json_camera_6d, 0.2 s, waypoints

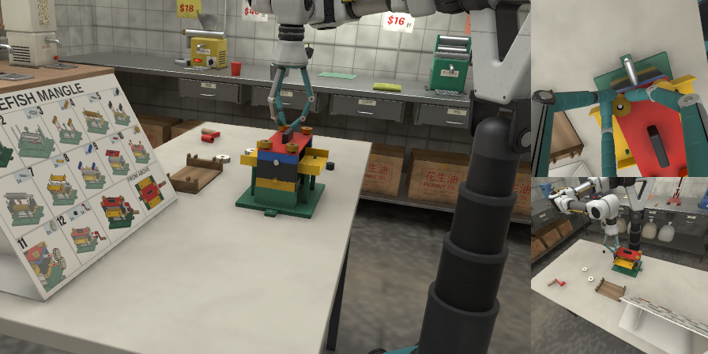R 49 -123 1142, -5 94 35, 40 34 -85, 14, tips 0 -10 196, 9 9 197, -5 -16 190. Base. Camera 413, 6 -94 -34
{"arm": {"position": [0.049, -0.123, 1.142], "rotation": [0.915, -0.100, 0.390, 0.400, 0.337, -0.853], "gripper": 0.014, "thumb": [0.000, -0.010, 0.196], "index": [0.009, 0.009, 0.197], "middle": [-0.005, -0.016, 0.190]}, "base": [0.000, 0.000, 0.000]}

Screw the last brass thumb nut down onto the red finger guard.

{"arm": {"position": [0.044, -0.123, 1.134], "rotation": [0.922, -0.078, 0.380, 0.383, 0.329, -0.863], "gripper": 0.046, "thumb": [0.000, 0.020, 0.182], "index": [-0.031, -0.017, 0.172], "middle": [0.028, -0.016, 0.175]}, "base": [0.000, 0.000, 0.000]}
